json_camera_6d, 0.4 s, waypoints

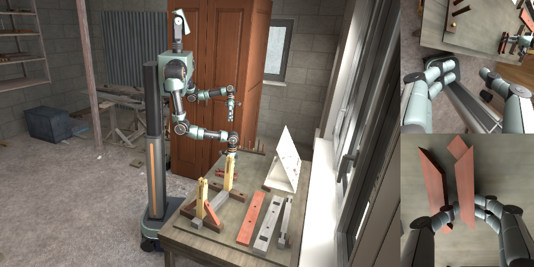R 188 241 1650, -3 91 40, 36 -37 86, 18, tips 0 -18 145, 12 17 146, -12 17 146. L 228 -114 1979, -5 97 -22, -14 -22 -96, 38, tips 0 28 145, 12 -28 147, -12 -27 147. Base. Camera 915, 3 -92 -40
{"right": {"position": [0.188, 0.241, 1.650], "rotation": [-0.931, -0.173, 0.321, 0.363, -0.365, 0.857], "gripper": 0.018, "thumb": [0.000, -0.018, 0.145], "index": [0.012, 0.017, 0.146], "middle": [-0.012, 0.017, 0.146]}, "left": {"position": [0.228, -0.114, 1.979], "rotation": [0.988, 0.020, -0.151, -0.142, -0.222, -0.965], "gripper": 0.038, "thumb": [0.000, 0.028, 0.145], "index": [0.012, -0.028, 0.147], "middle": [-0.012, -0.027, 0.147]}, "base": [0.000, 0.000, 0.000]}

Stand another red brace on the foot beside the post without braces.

{"right": {"position": [0.189, 0.219, 1.640], "rotation": [-0.931, -0.173, 0.321, 0.363, -0.365, 0.857], "gripper": 0.003, "thumb": [0.000, 0.012, 0.129], "index": [0.012, -0.007, 0.136], "middle": [-0.012, -0.006, 0.136]}, "left": {"position": [0.228, -0.114, 1.979], "rotation": [0.988, 0.020, -0.151, -0.142, -0.222, -0.965], "gripper": 0.038, "thumb": [0.000, 0.028, 0.145], "index": [0.012, -0.028, 0.147], "middle": [-0.012, -0.028, 0.147]}, "base": [0.000, 0.000, 0.000]}
